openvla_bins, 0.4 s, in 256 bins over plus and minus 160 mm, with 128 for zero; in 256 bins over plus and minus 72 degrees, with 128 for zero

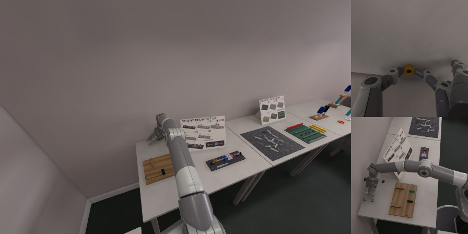R -161 216 1177, -16 72 67, -88 21 -43, 26, tips 0 -27 175, 30 108 170, 0 22 176, -30 108 170. Camera 850, 0 -84 -55

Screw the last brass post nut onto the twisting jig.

128 126 127 128 128 128 18 128 128 128 128 123 131 128 127 128 128 123 131
